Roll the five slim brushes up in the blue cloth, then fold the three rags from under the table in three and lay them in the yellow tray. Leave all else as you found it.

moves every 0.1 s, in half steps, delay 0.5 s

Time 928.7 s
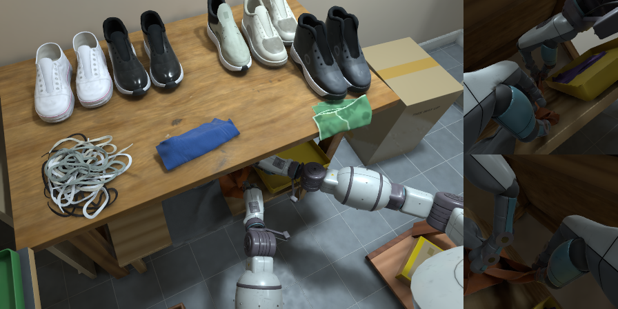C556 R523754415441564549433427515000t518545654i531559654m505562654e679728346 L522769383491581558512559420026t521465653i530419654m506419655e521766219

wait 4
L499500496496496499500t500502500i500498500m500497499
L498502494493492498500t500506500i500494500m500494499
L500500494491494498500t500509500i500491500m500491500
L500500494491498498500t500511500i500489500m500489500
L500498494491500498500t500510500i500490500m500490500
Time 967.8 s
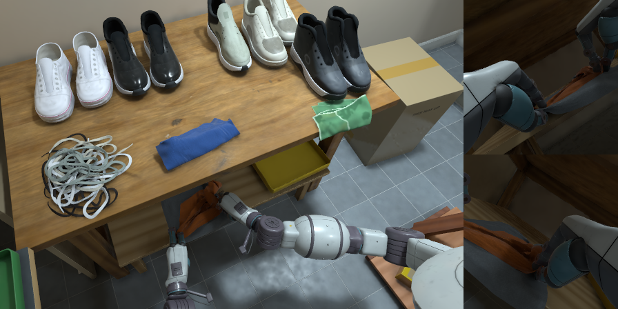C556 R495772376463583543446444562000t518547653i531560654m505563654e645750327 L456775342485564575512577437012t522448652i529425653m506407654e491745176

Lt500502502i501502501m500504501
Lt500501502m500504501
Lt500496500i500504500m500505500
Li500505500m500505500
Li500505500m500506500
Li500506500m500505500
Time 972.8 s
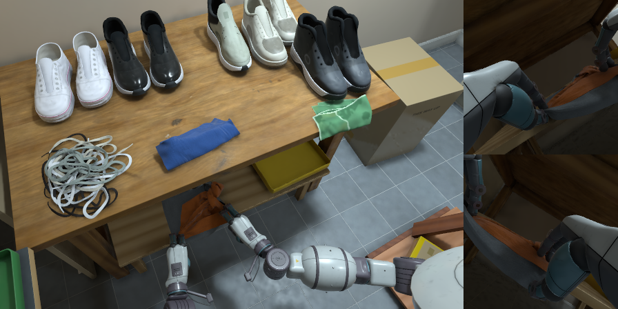C556 R501780365456565561462424553052t522522653i530594654m506594655e651761305 L456775342485564575512577437000t522450654i530430655m506434655e491745175

R499508502506504505500
R498506501504504505500
R498504501502502501500
hold
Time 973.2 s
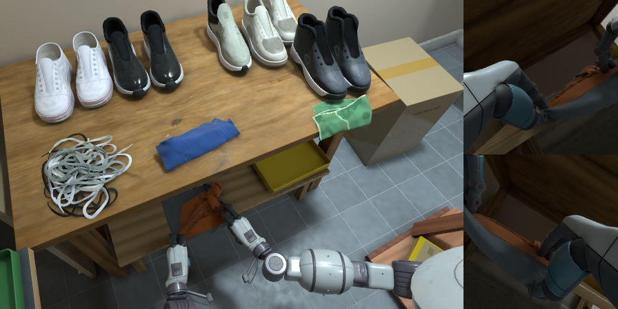C556 R501781366455561566466420550052t522522653i530594654m506594655e649762303 L456775342485564575512577437000t522450654i530430655m506434655e491745175

hold
Ri500500501
R500502500t500498500i500502501m500501500
R500504500501500502500t500494500i500506500m499505499
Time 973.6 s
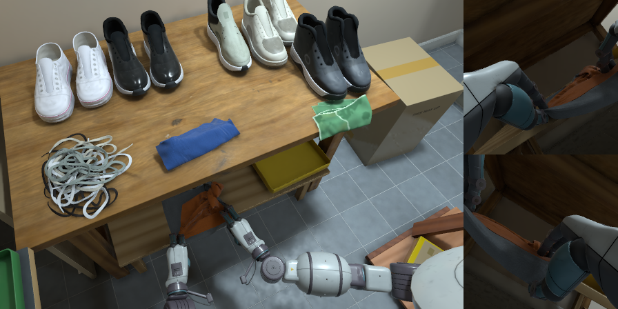C556 R501782366455557569470418548053t522522653i530595654m506595655e648762302 L456775342485564575512577437000t522450654i530430655m506434655e491745175

R501508498503500503500t500491500i500510500m499510499
R501508498505500503500t500491500i500511499m500512499
R499508498507500504500i500505500m500506500
R500508500508500506500m501501501
R499510498508500506500i500498500m500498501
R500510500507500504500i500499500
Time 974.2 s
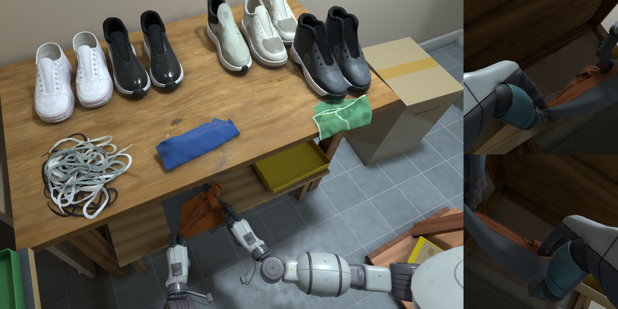C556 R501782366455556569470417547060t522518653i530599655m506598654e648762302 L456775342485564575512577437000t522450654i530430655m506434655e491745175

R499508498507500504500m500499500
R500506500508500506500
R500506500508500506500
R499508502511500509500
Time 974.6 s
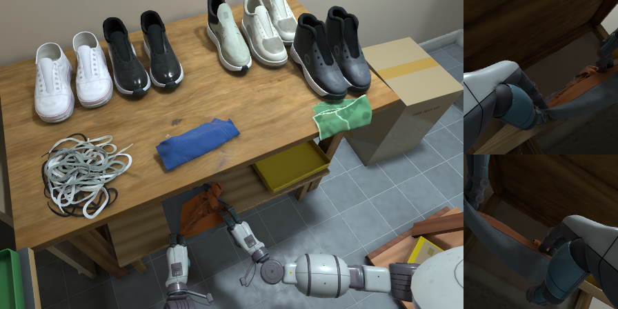C556 R501784366454552572472414544074t522511653i530606655m506606654e647762302 L456775342485564575512577437000t522450654i530430655m506434655e491745175

R498510501516500512500
R499510498520500513500
R499508498520500513500
R499510498518500511500m500498500
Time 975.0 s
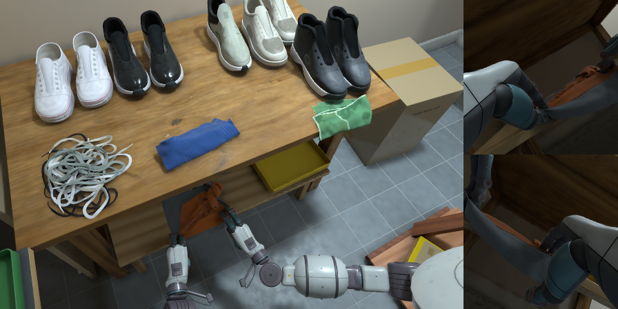C556 R501785366452545575476410538074t522511653i530605655m506605655e646762303 L456775342485564575512577437000t522450654i530430655m506434655e491745175

R500508500519500513500
R499508498519500513500
R499508498519500513500
R498508499518502511500m500498499
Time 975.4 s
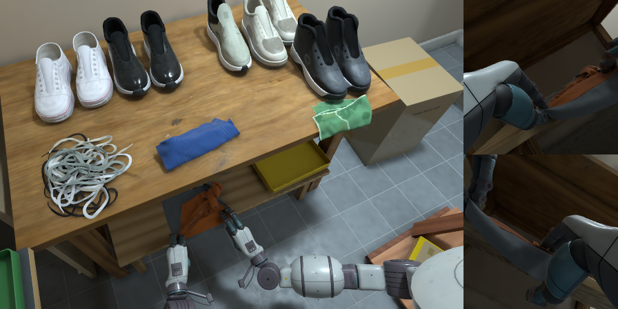C556 R500786366448530580484405526074t522511653i530605655m506606655e642761305 L456775342485564575512577437000t522450654i530430655m506434655e491745175

R498506501516502510500
hold
R500502500502500501500
hold
